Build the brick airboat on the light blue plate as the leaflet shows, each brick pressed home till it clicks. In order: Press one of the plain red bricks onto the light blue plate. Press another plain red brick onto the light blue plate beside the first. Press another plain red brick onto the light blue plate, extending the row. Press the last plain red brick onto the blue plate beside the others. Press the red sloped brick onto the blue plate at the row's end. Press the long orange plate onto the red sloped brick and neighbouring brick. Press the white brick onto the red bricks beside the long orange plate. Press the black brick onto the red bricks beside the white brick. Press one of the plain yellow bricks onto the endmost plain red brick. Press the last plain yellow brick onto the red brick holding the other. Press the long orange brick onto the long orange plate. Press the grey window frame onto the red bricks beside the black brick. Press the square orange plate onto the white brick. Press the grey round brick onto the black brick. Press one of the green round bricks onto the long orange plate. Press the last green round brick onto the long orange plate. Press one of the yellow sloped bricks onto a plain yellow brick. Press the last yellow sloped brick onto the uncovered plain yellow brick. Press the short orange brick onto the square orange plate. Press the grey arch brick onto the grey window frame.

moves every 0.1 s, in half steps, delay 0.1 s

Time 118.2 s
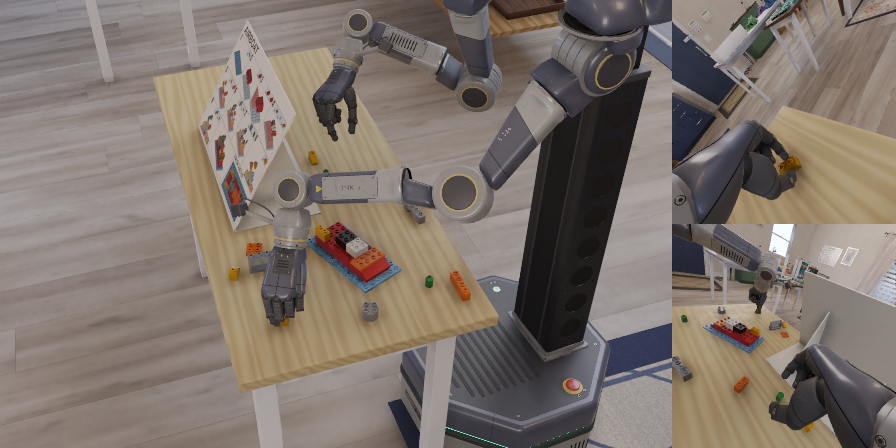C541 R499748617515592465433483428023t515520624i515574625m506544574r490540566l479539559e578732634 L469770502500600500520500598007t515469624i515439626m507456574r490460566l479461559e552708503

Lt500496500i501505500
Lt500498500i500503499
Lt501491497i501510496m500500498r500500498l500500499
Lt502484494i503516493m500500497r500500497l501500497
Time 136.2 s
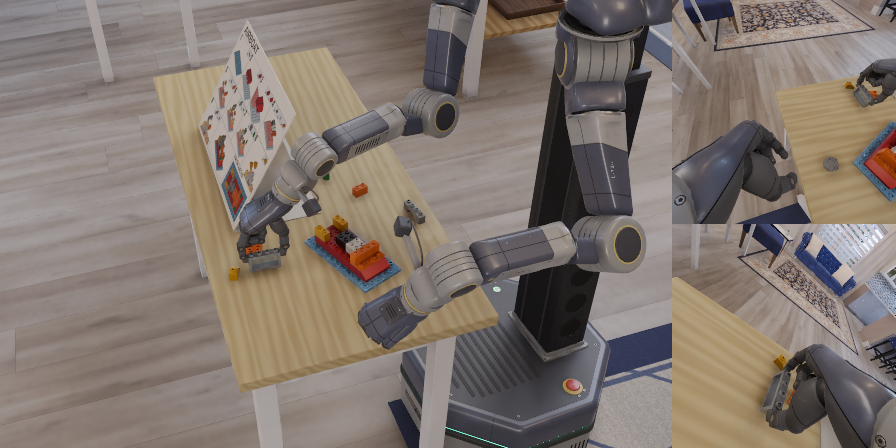C541 R459762538500600500403500476037t515511624i516583626m506543570r491540562l479540556e546722591 L516747478507582557588469535012t515472624i515434625m506457574r490460566l479461560e608718483

R527422508501482498500t502526496i501475496m500500497r499500497l500500498
R556446522501476498500t502524497i501477497m500500497l500500498e527524533
R586476534500470500500t502522497i501479497m500500497r500501497l500501498
R601496540500468500500t502521497i502480497m500500497r500501498l500501498
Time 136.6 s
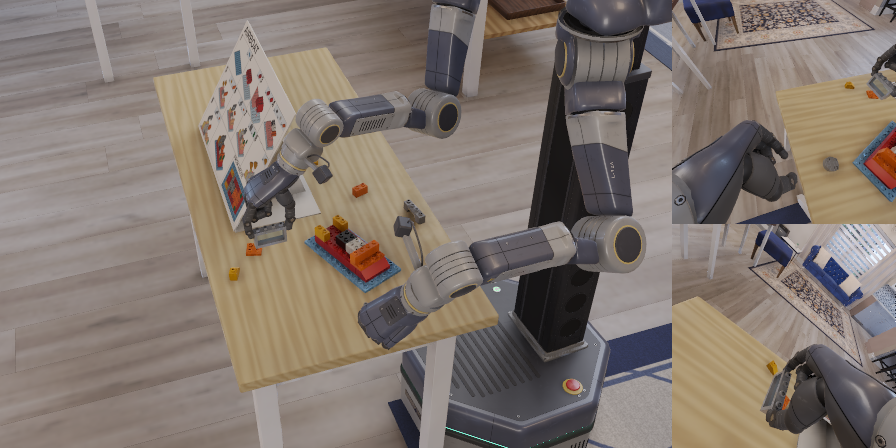C541 R468749541500600500408500462038t515511625i515583625m506543566r490540559l479540553e552726596 L516748478507582557588469535012t515472624i515434625m506457574r490460566l479461560e608718483

R603502541501468498500t501520498i502481498m500501498
R598504538501470498500t501519498i502482498m500501498r500501499l500501499
R589508533501476498500m500501499l500501499
R566520525501482498500r500501499
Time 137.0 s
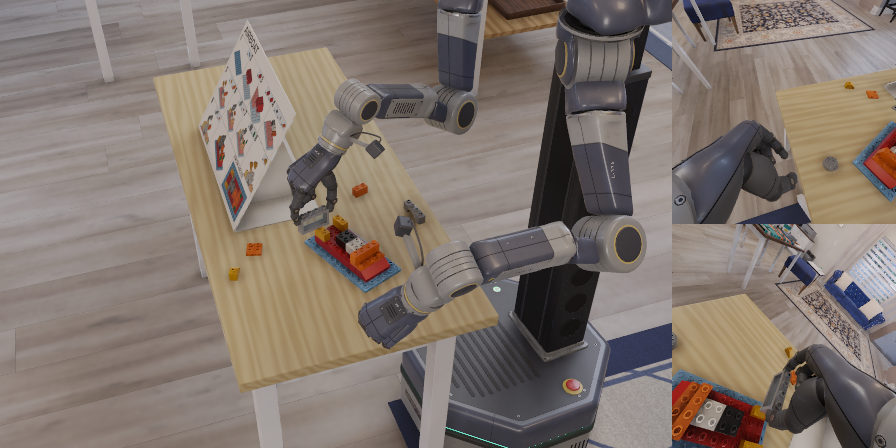C541 R489748550499600499419499442038t515511625i515584625m506544563r490541557l478541552e561732614 L516747478507582557588469535012t515472624i515434625m506457574r490460566l479461560e608718483

R542530514501488498500i501481498r499501499
R519522506
R507510499
hold
